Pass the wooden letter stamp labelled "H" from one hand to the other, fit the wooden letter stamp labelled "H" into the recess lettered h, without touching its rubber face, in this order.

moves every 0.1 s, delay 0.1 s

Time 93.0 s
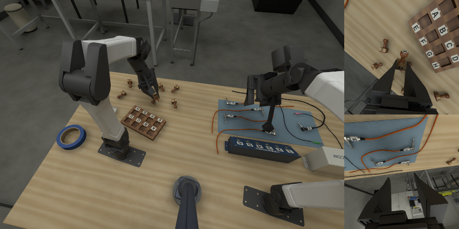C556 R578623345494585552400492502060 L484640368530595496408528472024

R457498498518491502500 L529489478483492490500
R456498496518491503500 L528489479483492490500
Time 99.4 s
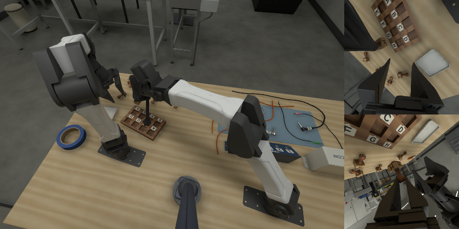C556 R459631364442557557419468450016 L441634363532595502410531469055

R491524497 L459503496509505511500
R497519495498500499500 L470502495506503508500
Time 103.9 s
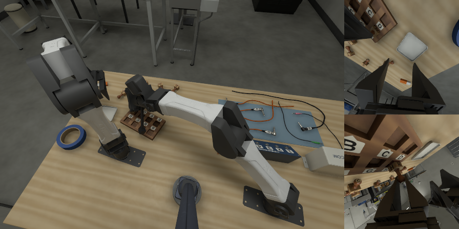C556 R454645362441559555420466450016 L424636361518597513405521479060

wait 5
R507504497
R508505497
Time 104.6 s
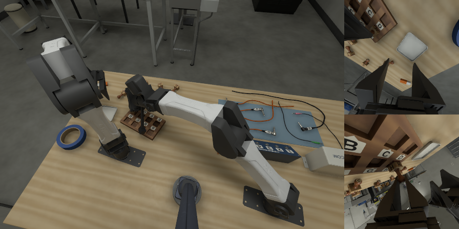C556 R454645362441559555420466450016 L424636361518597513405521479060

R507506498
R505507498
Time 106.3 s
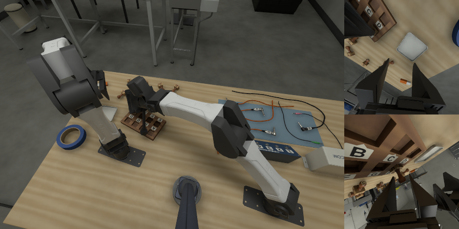C556 R456648362442561554419467451036 L424636361518597513405521479060

R512482490500500500506
R515472486500500500500
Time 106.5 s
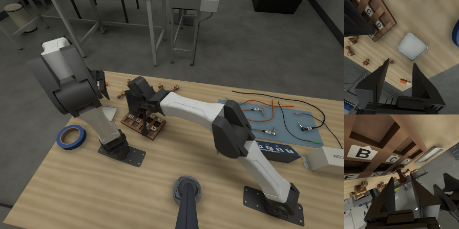C556 R457647361442562554419467451042 L424636361518597513405521479060

R517467483500500500506
R518465484
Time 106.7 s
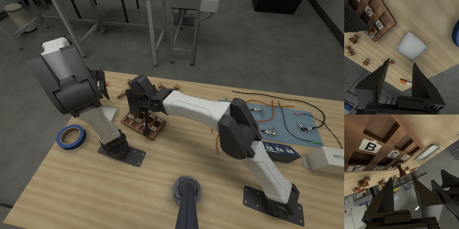C556 R459643359442562553419467451048 L424636361518597513405521479060

R517468485500500500506
R515472487
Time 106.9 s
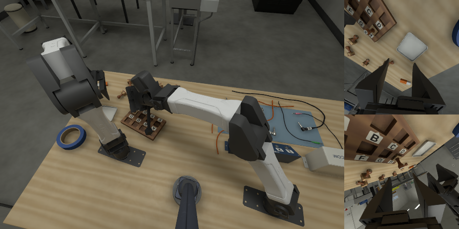C556 R462636356442561553420467450054 L424636361518597513405521479060

R512480490
R507489494
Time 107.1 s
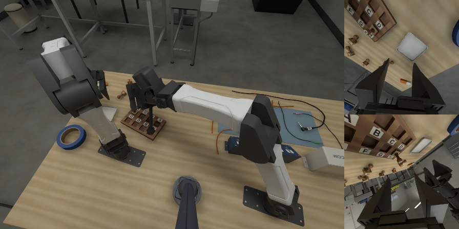C556 R465631353442561553420467450060 L424636361518597513405521479060

hold
hold
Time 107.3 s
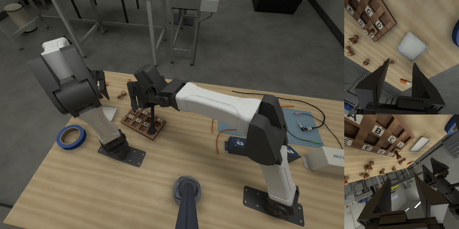C556 R466628352442561553420467450060 L424636361518597513405521479060

hold
hold
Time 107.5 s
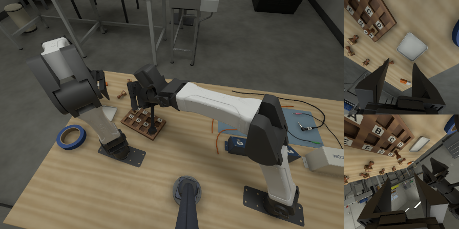C556 R467628352442561553420467450060 L424636361518597513405521479060

hold
hold
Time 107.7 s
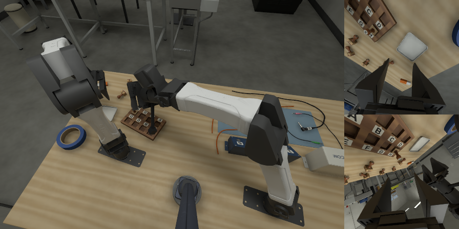C556 R467628352442561553420467450060 L424636361518597513405521479060

hold
hold
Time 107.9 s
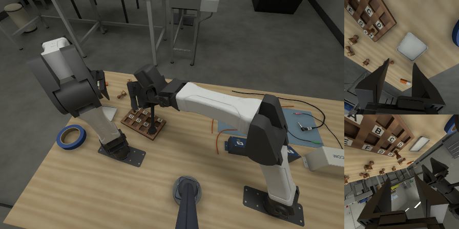C556 R467628352442561553420467450060 L424636361518597513405521479060

hold
hold
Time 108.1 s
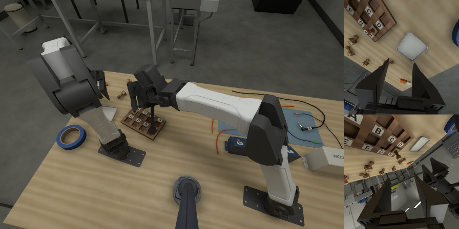C556 R467628352442561553420467450060 L424636361518597513405521479060

done
